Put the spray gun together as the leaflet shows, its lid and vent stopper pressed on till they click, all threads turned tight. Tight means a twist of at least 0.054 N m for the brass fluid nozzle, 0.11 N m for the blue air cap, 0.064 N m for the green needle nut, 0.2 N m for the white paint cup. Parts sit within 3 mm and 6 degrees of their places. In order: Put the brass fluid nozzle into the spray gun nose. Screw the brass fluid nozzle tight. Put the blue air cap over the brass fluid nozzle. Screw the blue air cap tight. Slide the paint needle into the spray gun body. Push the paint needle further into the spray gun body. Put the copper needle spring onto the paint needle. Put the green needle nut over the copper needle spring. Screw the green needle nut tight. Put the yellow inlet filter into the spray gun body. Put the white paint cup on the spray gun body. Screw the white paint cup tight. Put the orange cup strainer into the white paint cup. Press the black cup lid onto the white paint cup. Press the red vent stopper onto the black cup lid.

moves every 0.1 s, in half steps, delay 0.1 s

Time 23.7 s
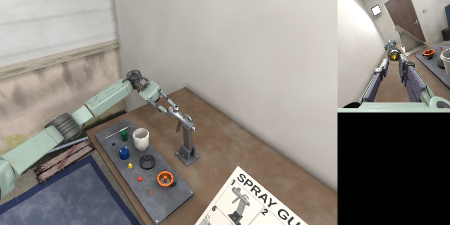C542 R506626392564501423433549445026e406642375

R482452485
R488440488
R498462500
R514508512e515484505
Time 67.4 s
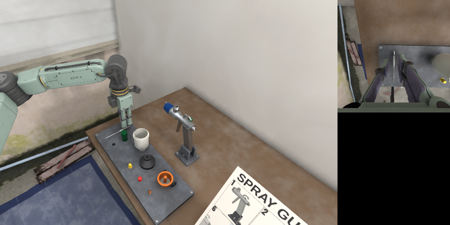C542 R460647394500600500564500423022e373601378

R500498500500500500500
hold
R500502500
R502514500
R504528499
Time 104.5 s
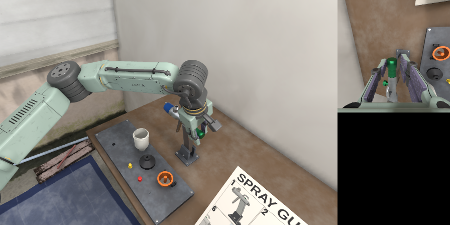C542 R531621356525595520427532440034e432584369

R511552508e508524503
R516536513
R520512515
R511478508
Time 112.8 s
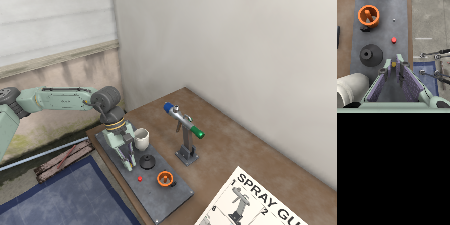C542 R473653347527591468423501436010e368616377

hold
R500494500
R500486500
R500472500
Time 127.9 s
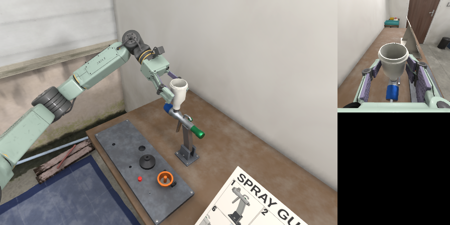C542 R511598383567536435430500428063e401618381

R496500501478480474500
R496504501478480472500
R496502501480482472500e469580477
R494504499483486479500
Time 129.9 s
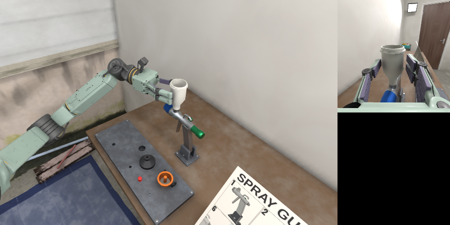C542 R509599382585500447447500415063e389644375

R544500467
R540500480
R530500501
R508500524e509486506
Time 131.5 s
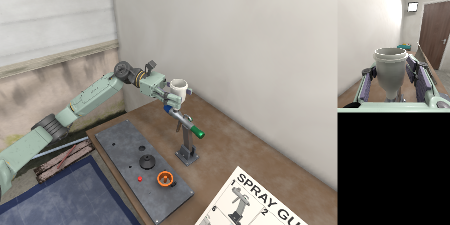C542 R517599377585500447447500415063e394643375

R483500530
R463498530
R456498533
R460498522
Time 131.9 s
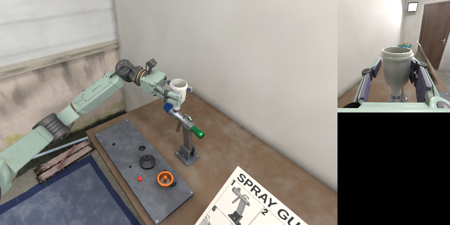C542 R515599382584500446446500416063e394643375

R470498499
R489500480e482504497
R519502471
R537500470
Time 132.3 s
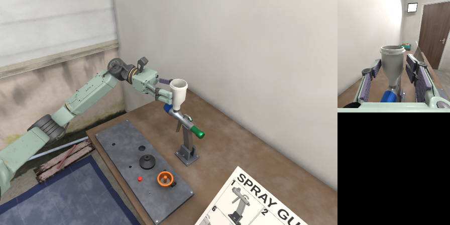C542 R509599382585500447447500415063e390644375

R544500467
R538500480
R530500501
R511500522
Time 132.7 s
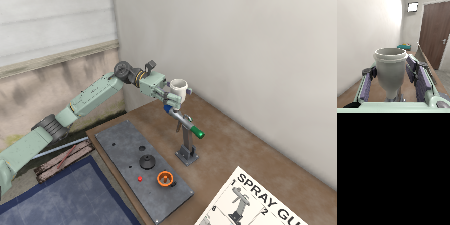C542 R517599377585500447447500415063e394643375

R483500530
R463500530
R456498533e471498501
R460498522
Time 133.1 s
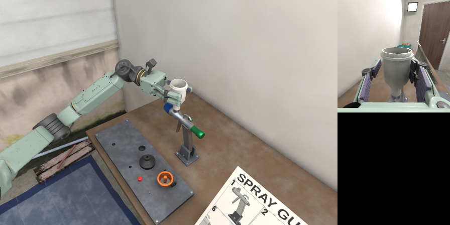C542 R515599382584500446446500416063e394643375

R470498499
R491500480
R517502470
R537500470
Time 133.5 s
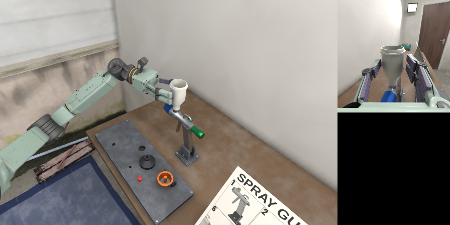C542 R509599382585500447447500415063e389644375

R544500467
R540500480
R530500503
R509500522
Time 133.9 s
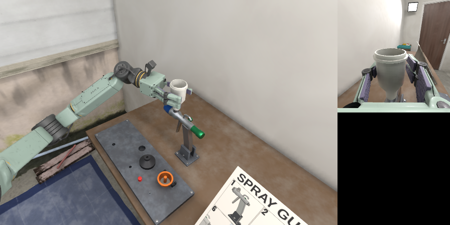C542 R517599377585500447447500415063e394644375

R481500527e489494502
R463500530e475496502
R456500533
R465500529
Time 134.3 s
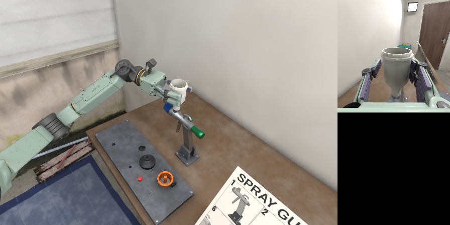C542 R515599382584500446446500416063e394642376

hold
hold
R499498506
hold
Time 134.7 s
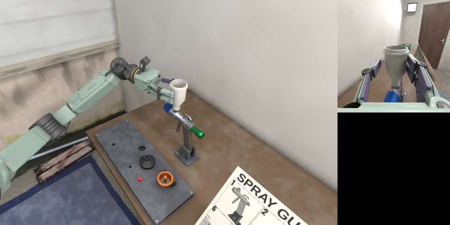C542 R510599384584500446446500416063e392643375

R496498499
R488498488
R496500477
R517502470
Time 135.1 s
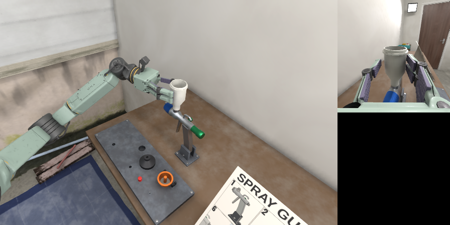C542 R509599384585500447447500415063e390643375

R537502470
R544500467
R538500480e524490504
R530500503e523486506
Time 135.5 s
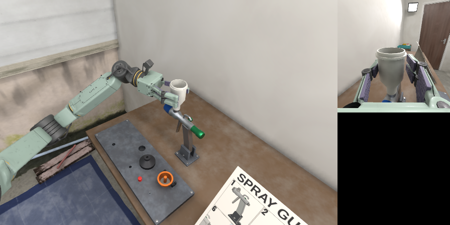C542 R515599379585500447447500415063e393644375

R508500524e512488504
R483500530e496496501
R463500528e480500501
R456498533
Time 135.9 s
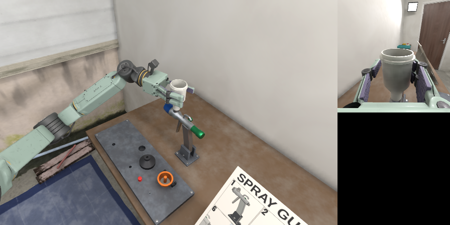C542 R517599380584500446446500416063e395642376

R460498520
R470498499
R489500480
R519500473
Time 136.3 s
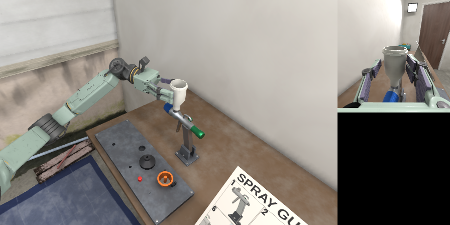C542 R509599384585500447447500415063e390644375

R537500470
R544500467
R538500480
R530500503
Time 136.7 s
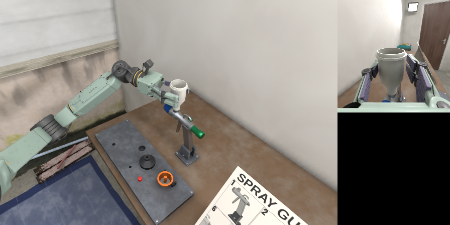C542 R515599379585500447447500415063e393644375

R508500524e510488504
R483500528e491492503
R463500528e478500500
R456500533e474502500
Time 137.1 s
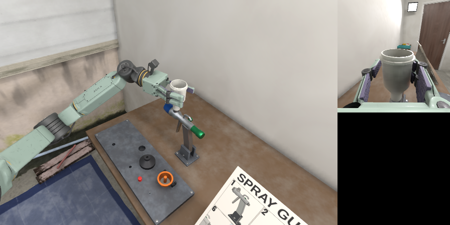C542 R517599380584500446446500416063e395642376

R460500522
R470500499
R489500480
R517500470
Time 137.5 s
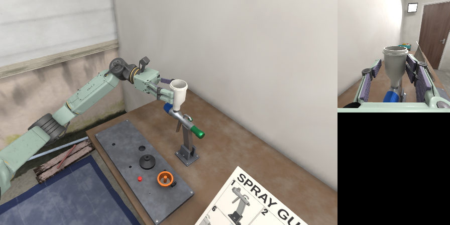C542 R509599384585500447447500415063e390643375

R537500470
R544500467
R538500480
R530500503
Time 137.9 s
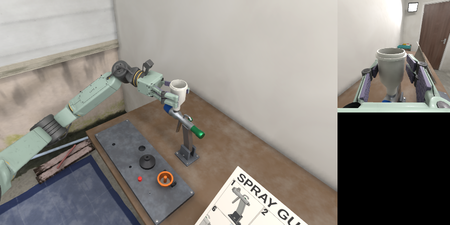C542 R515599378585500447447500415063e393644375

R511500522
R483500528e491492503
R463498530e475496502
R454498535e471498501
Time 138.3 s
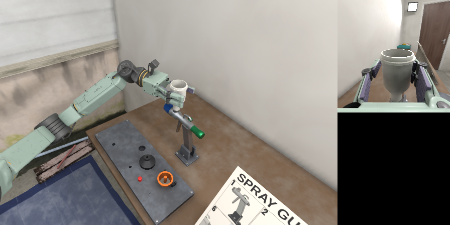C542 R517599380584500446446500416063e396643375

R464500524
R486500502
R500500490
R504500488
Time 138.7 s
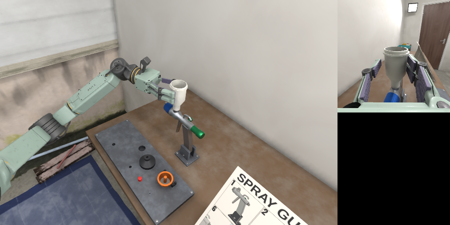C542 R511599384585500447447500415063e391643375

hold
hold
hold
R502500498
R503500496500502500484
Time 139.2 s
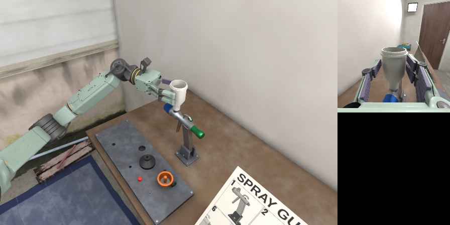C542 R511599382585500447447500415063e391643375

hold
hold
hold
hold
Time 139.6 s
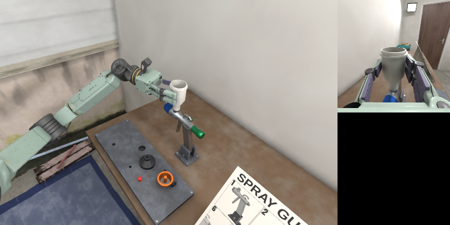C542 R512599382584500446446500416052e392643375

hold
R500500500500502500493
R502502500500512500504
R502502500500526500500
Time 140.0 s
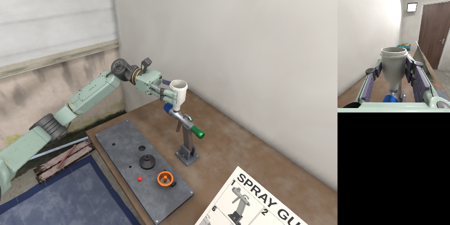C542 R512599382584500446446500416052e392643375

R502502500500536500500
R500502502500538500500
R497502504500536500500
R497502506500538500500
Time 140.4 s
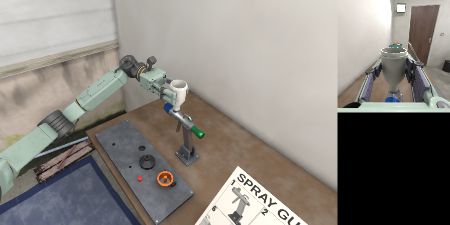C542 R512599381573500431431500427053e402639377

R499502504500538500500
R499500504500534500500
R497500504500522500500
hold
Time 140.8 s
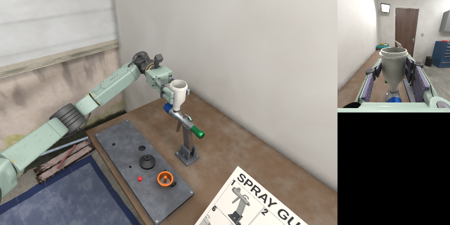C542 R512599382555500416416500445052e415630377

hold
R497500506500506500510
hold
hold
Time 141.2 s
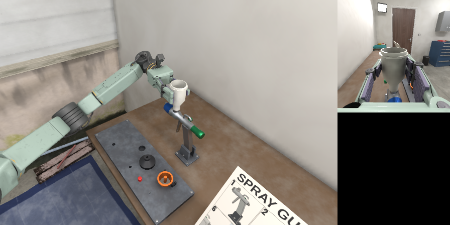C542 R512599382553500415415500447054e417629377

hold
hold
hold
R486500524
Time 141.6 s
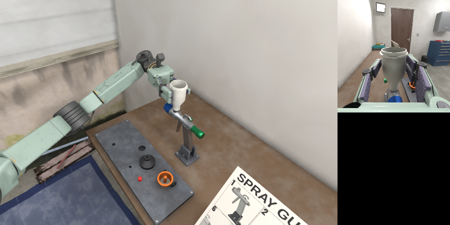C542 R512599382551500414414500449062e418628377

R472494546
R469464554505500505500e507434505
R475430541511500508460e517406505
R485398516516500511460
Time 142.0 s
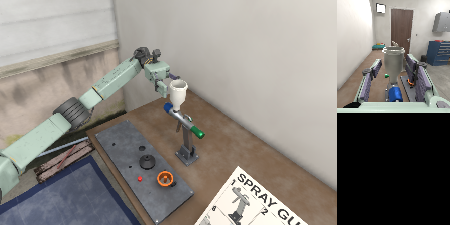C542 R508597390551501414414499449062e419621378

R494392487520498513460
R499406445524498516463
R496436412525498518500e451468512
R495470392525496518500e436486518
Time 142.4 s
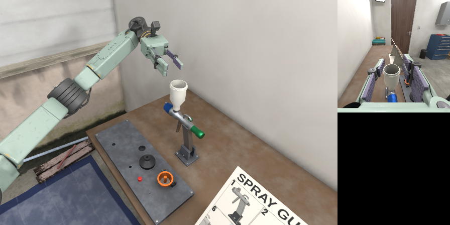C542 R506576387550518415414499449042e420603378

R495490382527496519500
R493504379529498519500
R494506377531498521500
R493510379531496521500
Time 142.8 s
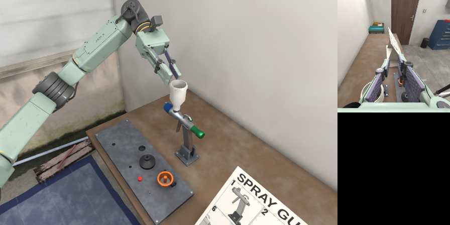C542 R505572364548541423416497446020e409600380

R493520381533496522500e481446493
R494550398533496522500e485450491
R496578422531496521500e489468494
R498606453531496521500e488486498
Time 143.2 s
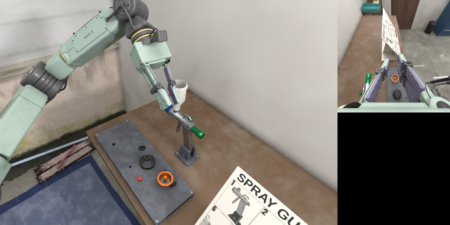C542 R504577340542565436418497443020e405590379

R497618481529496521500e494492499
R498624498529496519500e496498499
R498624502527496519500
R498622502526496516500
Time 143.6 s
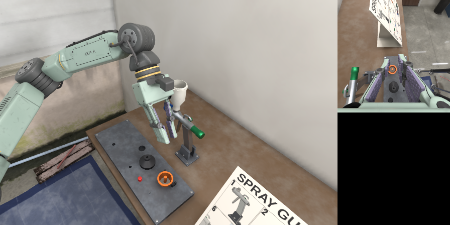C542 R504601334533582454420497440020e403588378

R500618502524496514500e504502501
R500616502522496514500e510502500
R500606500518498511500e512506500
R500586500513498508500
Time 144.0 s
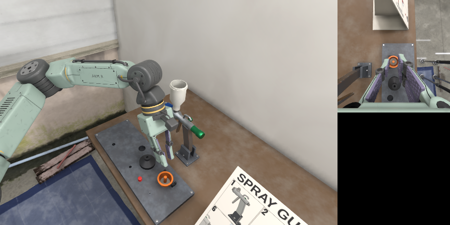C542 R504625334524592469422499437020e405589378

R500562500509498506500
R500532500
R500510498
hold
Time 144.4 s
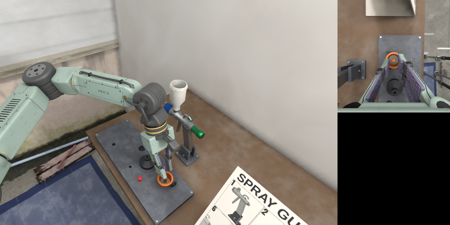C542 R504639334520595476423500436020e407591379

hold
hold
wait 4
R504514499
R507528495
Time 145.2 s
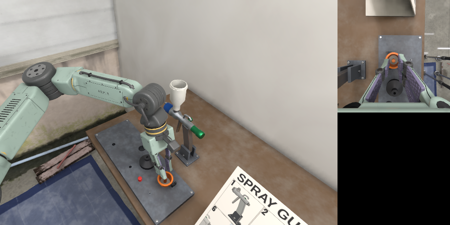C542 R504639334520595476423500436020e407591379

R505534495502502500500
R503530494
R502520498500500500500
R502514498
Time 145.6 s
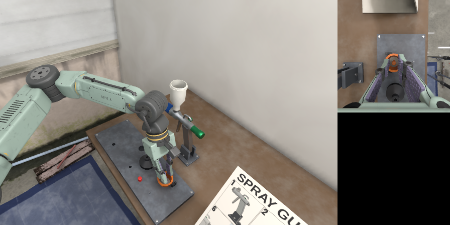C542 R505645333519595477422500437020e408594379

R500508500
hold
hold
R500500500500500500487
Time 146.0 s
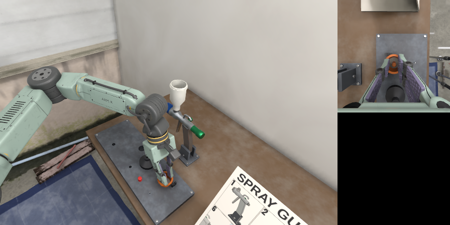C542 R505647333520595476423500437020e408595379

hold
hold
hold
hold
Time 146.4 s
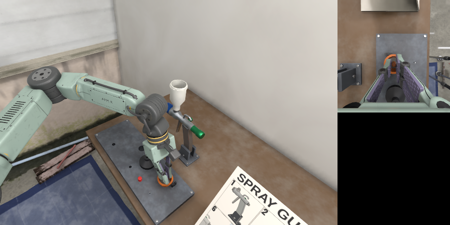C542 R505647333520595476423500437010e408595379

hold
R500500500500500500497
R500494500
R500488500e498486498
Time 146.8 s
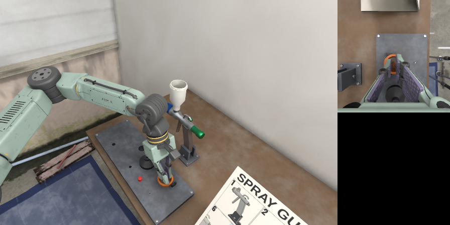C542 R505647333520595476423500437009e408595379

R500478500
R500472500
R500478500
hold
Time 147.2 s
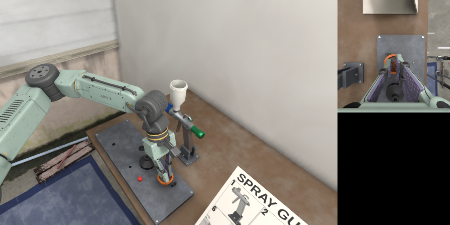C542 R505643333520595476423500437009e408592379

hold
hold
R501476504500498500500
R503448509500496500500
